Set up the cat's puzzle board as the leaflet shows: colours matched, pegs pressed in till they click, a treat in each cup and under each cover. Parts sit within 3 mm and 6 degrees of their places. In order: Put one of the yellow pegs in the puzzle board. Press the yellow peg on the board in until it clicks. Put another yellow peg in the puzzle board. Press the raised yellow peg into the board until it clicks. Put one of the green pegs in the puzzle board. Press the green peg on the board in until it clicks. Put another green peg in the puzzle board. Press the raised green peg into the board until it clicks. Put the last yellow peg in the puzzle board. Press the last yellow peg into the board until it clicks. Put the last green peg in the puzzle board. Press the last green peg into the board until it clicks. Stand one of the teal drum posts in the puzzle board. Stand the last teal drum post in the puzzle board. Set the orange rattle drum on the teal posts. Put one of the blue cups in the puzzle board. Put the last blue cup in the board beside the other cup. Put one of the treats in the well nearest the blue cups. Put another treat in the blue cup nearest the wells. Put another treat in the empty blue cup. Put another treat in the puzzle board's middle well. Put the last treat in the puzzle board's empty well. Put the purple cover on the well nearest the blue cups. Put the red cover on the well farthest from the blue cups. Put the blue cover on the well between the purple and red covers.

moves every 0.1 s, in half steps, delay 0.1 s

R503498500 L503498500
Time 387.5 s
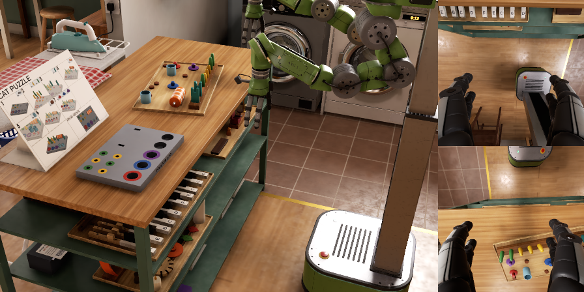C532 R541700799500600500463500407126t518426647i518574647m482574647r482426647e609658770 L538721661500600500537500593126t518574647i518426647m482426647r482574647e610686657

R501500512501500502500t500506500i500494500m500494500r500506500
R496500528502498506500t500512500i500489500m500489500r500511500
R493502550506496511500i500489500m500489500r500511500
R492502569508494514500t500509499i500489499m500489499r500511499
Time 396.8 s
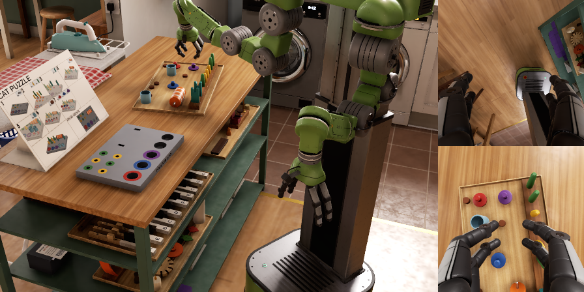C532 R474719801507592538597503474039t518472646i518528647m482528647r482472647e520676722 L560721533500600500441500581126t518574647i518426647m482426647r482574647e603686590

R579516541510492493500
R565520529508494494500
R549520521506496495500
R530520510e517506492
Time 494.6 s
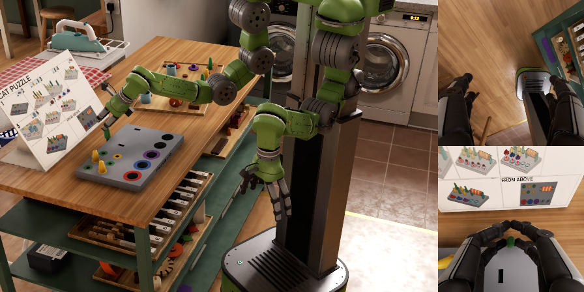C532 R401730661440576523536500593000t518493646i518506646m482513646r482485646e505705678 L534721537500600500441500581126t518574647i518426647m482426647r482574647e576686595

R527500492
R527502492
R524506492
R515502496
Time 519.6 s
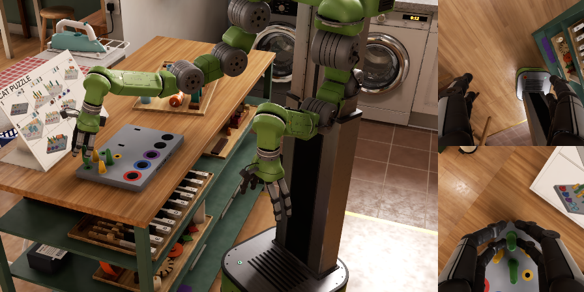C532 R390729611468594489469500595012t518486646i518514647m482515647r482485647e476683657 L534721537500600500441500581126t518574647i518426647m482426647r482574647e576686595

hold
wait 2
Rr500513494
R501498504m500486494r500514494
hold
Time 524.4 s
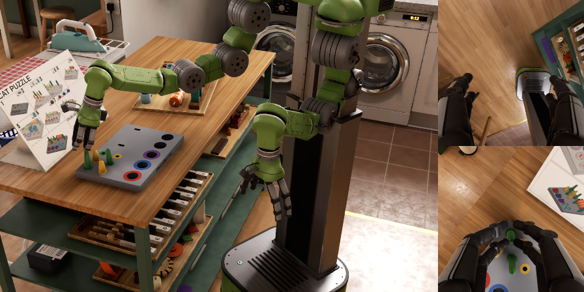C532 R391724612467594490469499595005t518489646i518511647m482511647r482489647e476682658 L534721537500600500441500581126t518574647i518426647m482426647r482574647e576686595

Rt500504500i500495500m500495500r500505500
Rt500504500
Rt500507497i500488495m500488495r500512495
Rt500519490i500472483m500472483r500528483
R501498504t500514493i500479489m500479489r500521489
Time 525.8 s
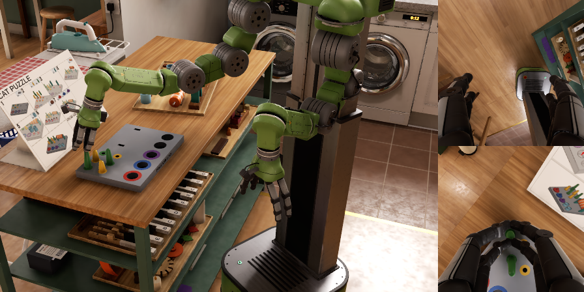C532 R391725612467594490469499595000t518493646i518505646m482507647r482494647e476683658 L534721537500600500441500581126t518574647i518426647m482426647r482574647e576686595

R498510497i500496498
R502514499r500505498
R503528500
R501540502r500505498
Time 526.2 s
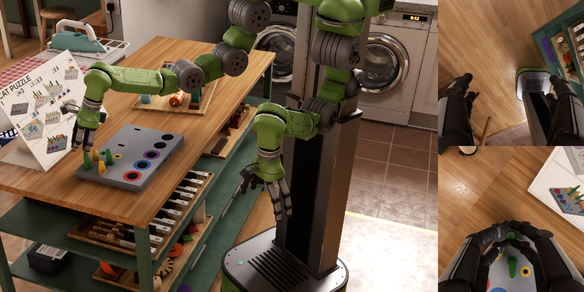C532 R390725611466594490469499595000t518492646i518505646m482506646r482493646e476682657 L534721537500600500441500581126t518574647i518426647m482426647r482574647e576686595

R502540503
hold
hold
Rm500493498r500506499
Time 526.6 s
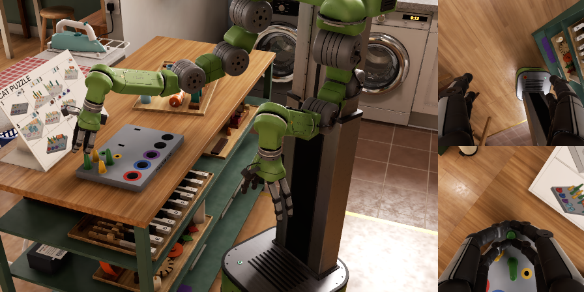C532 R391727611466593490469499595000t518492646i518505646m482508646r482493645e476683657 L535721537500600500441500581126t518574647i518426647m482426647r482574647e576686595

R501528504t500502499i500497498
R501510504t500496500i500504500m500500499r500499500
R501490504t500485501i500516501m500512501r500487501
R500468503t500479501i500524501m500520501r500479501
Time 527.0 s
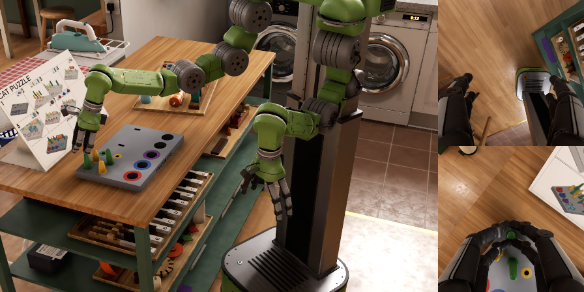C532 R391727611467594490469499595000t518492646i518506646m482508646r482493646e476683657 L535721536500600500441500581126t518574647i518426647m482426647r482574647e576686595

R500448507m500520501r500480501
R501458532500508503500
R499480561498516501500i500505500
R494496585500520500500i500501500
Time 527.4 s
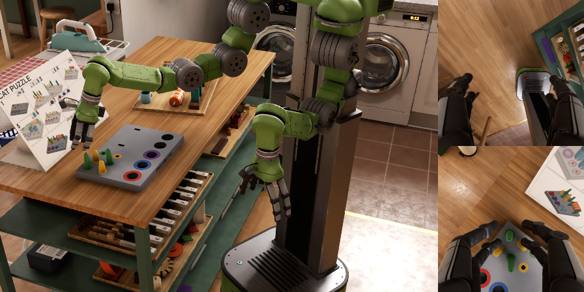C532 R390720614466594491471499596040t518472647i518528647m482527647r482473647e476681658 L534721536500600500441500581126t518574647i518426647m482426647r482574647e576686595

R490502596500524500500
R492506599500526500500
R497506598500526500500t500501500i500499500m500499500r500501500
R499506598502528499500
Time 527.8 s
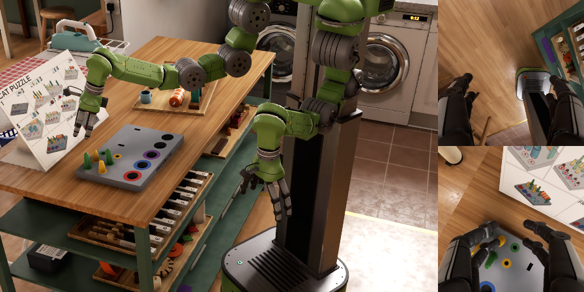C532 R388720633465593495487500599042t518471647i518529647m482529647r482471647e478685666 L534721537500600500441500581126t518574647i518426647m482426647r482574647e576686595

R502506599502528499500
R505506599500528500500
R508508600500528500500
R509508598502528499500
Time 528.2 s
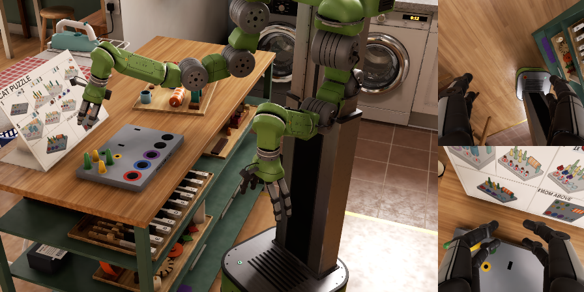C532 R389721654465593502507500600041t518472647i518528647m482528647r482472647e480688675 L534721537500600500441500581126t518574647i518426647m482426647r482574647e576686595

R511508594502528499500
R512506586502526499500
R512504572500522500500
R511504554500516500500
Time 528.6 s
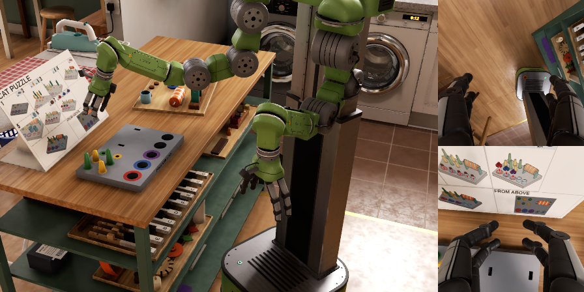C532 R391723674466594509526500596040t518472647i518528647m482528647r482472647e483691681 L534721537500600500441500581126t518574647i518426647m482426647r482574647e576686595

R509502538503512500500
R507500520
hold
R503498500500500500500
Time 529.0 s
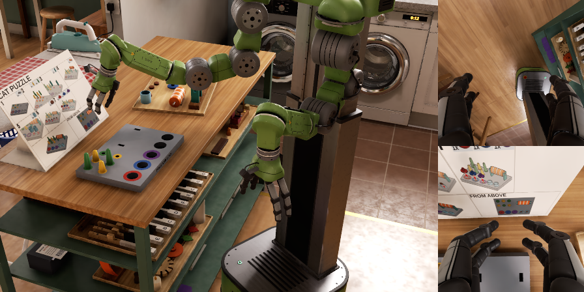C532 R392724683467593513535500594040t518472647i518528647m482528647r482472647e485692684 L534721537500600500441500581126t518574647i518426647m482426647r482574647e576686595

hold
R501498502e500492500 Le499500498
R500490500e500484500 L503490500e499494498
R503476500e500472500 L503476500e499478498
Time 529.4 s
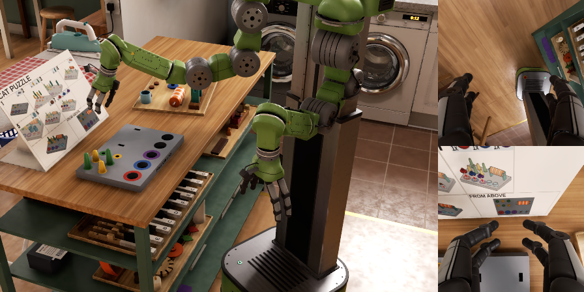C532 R392724683467594513535499594040t518472647i518528647m482528647r482472647e485692684 L534721537500600500441500581126t518574647i518426647m482426647r482574647e576686595

R503460500e499462498 L503462500e499462498
R503448500e497454500 L503448500e499450498
R503444500e496450498 L502444503e499446498
R503448500e497450500 L502448503e499450498
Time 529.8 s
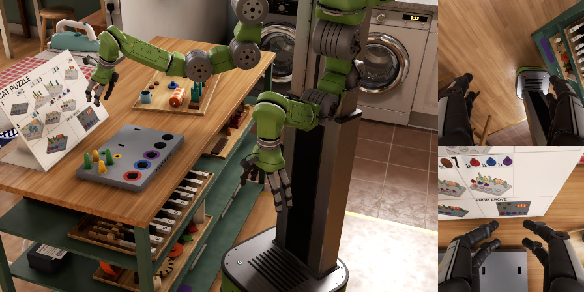C532 R392715683467594513535499594040t518472647i518528647m482528647r482472647e485684684 L534712537500600500441500581126t518574647i518426647m482426647r482574647e576679595

R503450500e497452500 L503452500e499452498
R503450500e497452500 L502452499e498452497
R502452499e497452500 L502452499e499454498
R503458500e500456500 L503458500e499460498
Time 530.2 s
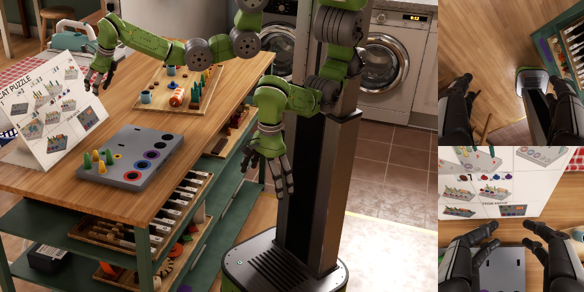C532 R392704683467594513535500594040t518472647i518528647m482528647r482472647e485674684 L534701537500600500441500581126t518574647i518426647m482426647r482574647e576668595

R503468500e503462500 L503470500e498470501
hold
L503496500
hold
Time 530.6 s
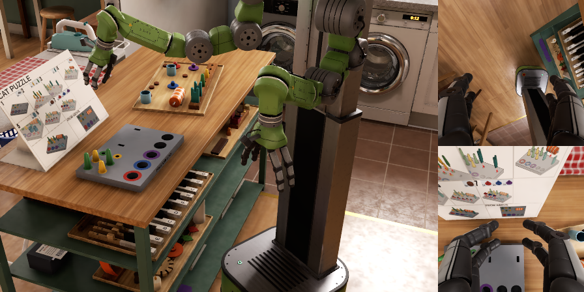C532 R392700682467594513535499594040t518472647i518528647m482528647r482472647e485667684 L534697537500600500441500581126t518574647i518426647m482426647r482574647e576662595

hold
hold
R504496522500506500500
R505496544500514500500
R510502566498520501500
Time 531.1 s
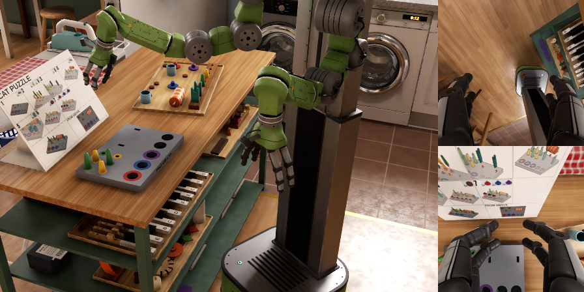C532 R392699684467594513536499593040t518472647i518528647m482528647r482472647e485667684 L534697536500600500441500581126t518574647i518426647m482426647r482574647e576662595

R515506579498524501500
R520510593500530500500
R528512599500534500500
R536514603500534500500
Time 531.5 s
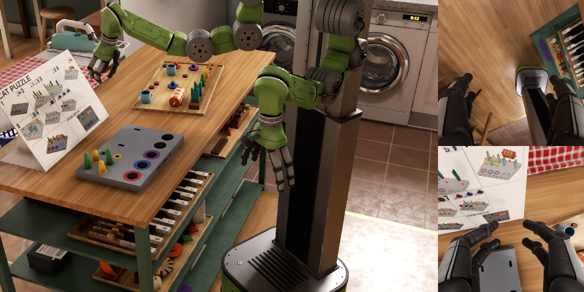C532 R396701703470594519555500584040t518472647i518528647m482528647r482472647e487669691 L534696537500600500441500581126t518574647i518426647m482426647r482574647e576662595

R542512601503534500500
R547514598503534500500
R551516594500534500500
R557514592500534500500
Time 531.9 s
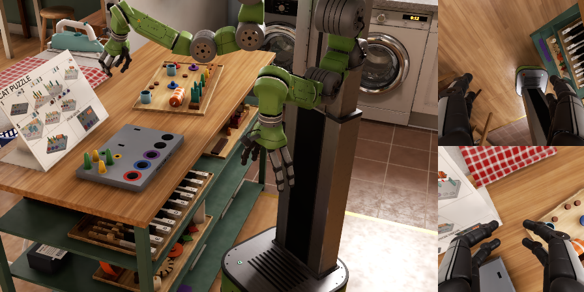C532 R403704721475593525571501570040t518472647i518528647m482528647r482472647e491671695 L534696537500600500441500581126t518574647i518426647m482426647r482574647e576662595

R562516588502536499500
R567516585502536499500
R570516582500536500500
R575516579500536500500
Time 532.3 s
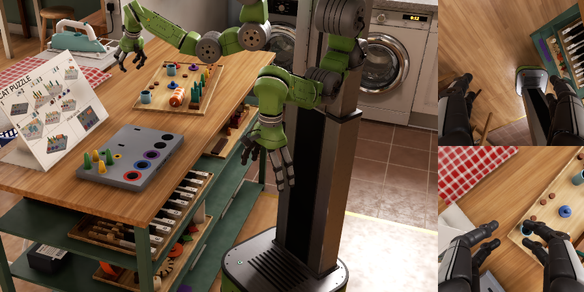C532 R416708740482594530587501550040t518472647i518528647m482528647r482472647e497674700 L534696537500600500441500581126t518574647i518426647m482426647r482574647e576662595

R577518575502536499500
R579518571502536499500
R582518568500538500500
R587520565500538500500
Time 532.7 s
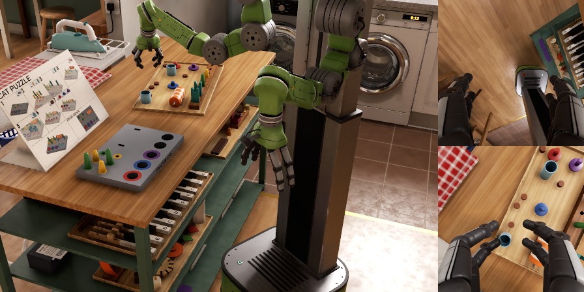C532 R432712756490594534597501525040t518472647i518528647m482528647r482472647e504676702 L534696537500600500441500581126t518574647i518426647m482426647r482574647e576662595

R586520563502538499500
R585522559500538497500
R585520556499538498500
R586520553500538500500
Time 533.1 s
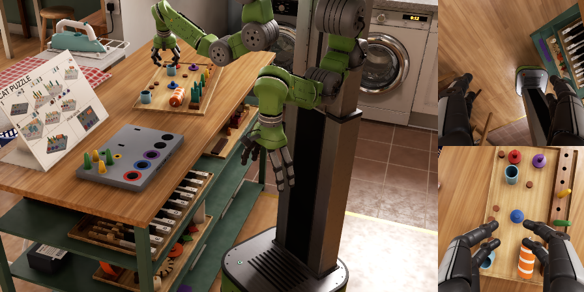C532 R450716770500594535600501498040t518472647i518528647m482528647r482472647e510679704 L534696537500600500441500581126t518574647i518426647m482426647r482574647e576662595

R583520553502538499500
R581522551500538497500
R579522551499538498500
R577522552500538500500
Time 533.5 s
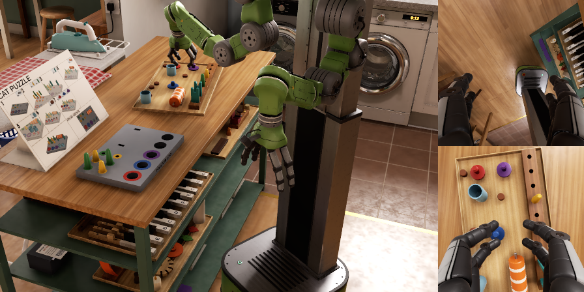C532 R467721781510594533595501470040t518472647i518528647m482528647r482472647e513680706 L534696537500600500441500581126t518574647i518426647m482426647r482574647e576662595

R574522552502536499500
R567520549502532499500
R558518544500528500500
R546514538500524500500
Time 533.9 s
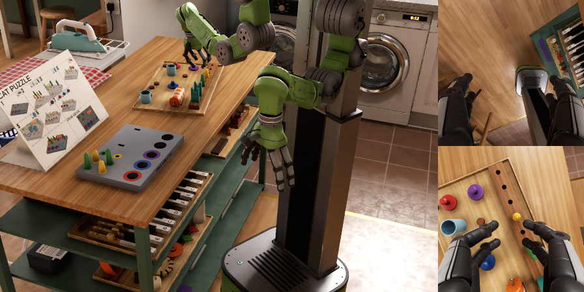C532 R483726791518594529584500446040t518472647i518528647m482528647r482472647e515681711 L534696537500600500441500581126t518574647i518426647m482426647r482574647e576662595

R536512531502520499500
R526510521502512499500
R516508511500506500500
R508504504500504500500
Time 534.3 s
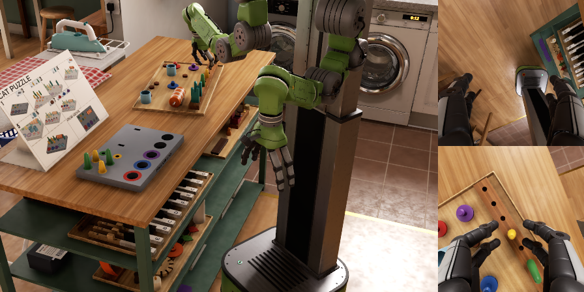C532 R491729798522594526576500435040t518472647i518528647m482528647r482472647e515681715 L534696537500600500441500581126t518574647i518426647m482426647r482574647e576662595

hold
hold
hold
hold
hold
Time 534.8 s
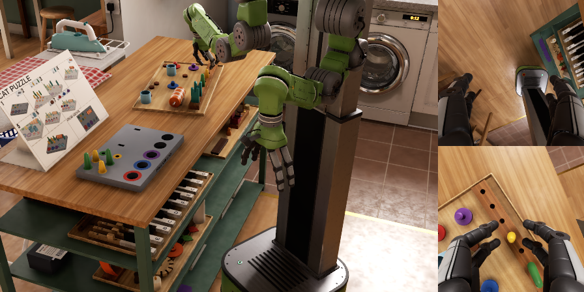C532 R492730798523594526575500434040t518472647i518528647m482528647r482472647e515681716 L534696537500600500441500581126t518574647i518426647m482426647r482574647e576662595

R503498498
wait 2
R502500499
hold
R502506499t500505500i500494500m500494500r500505500
R503514500
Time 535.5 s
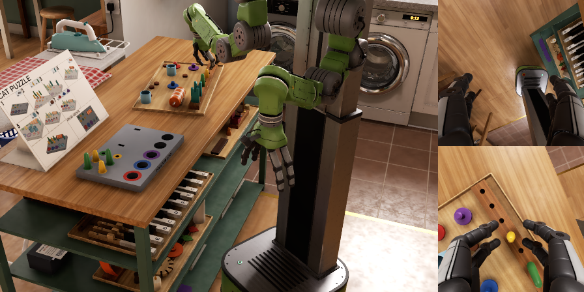C532 R492730798523594526575500434040t518472647i518528647m482528647r482472647e515681715 L534696537500600500441500581126t518574647i518426647m482426647r482574647e576662595

R503526500t500505500i500494500r500505500
R503534500t500505500i500494500m500494500r500505500
R503534500t500505500i500494500m500494500r500505500
R503526500t500505500i500494500m500494500r500505500
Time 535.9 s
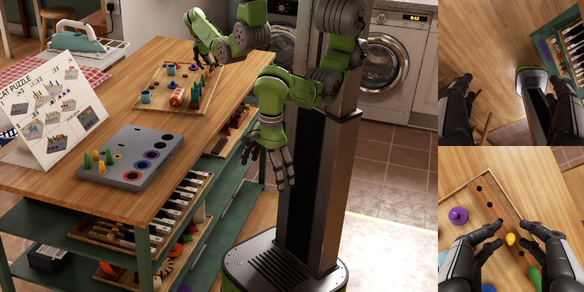C532 R492735798523594525575500434028t518478647i518522647m482522647r482478647e515683715 L534696537500600500441500581126t518574647i518426647m482426647r482574647e576662595

R503514500t500505500i500494500m500494500r500505500
R502506499t500505500i500494500m500494500r500505500
Rt500505500i500494500m500494500r500505500
Rt500505500i500494500m500499500r500501500
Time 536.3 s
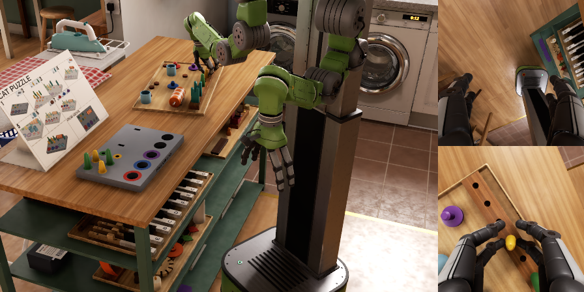C532 R492739798523594526575500434015t518484647i518515647m482516647r482483647e515684715 L534696537500600500441500581126t518574647i518426647m482426647r482574647e576662595

Rt500505500i500494499m500500499r500500499
Rt500505500i500494499
Rt500505500i500494499
Rt500505500i500496500
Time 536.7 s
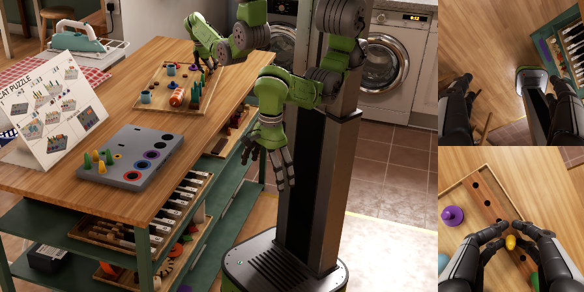C532 R492739798523594526575500434002t518490647i518508647m482516647r482482647e515684715 L534696537500600500441500581126t518574647i518426647m482426647r482574647e576662595

Rt500503498i500496498m500493498r500506498
Rt500512493i500482490m500479491r500520492
R502496499t500507496i500489494m500487495r500512496
R503492500t500501499i500497499m500495498r500504499
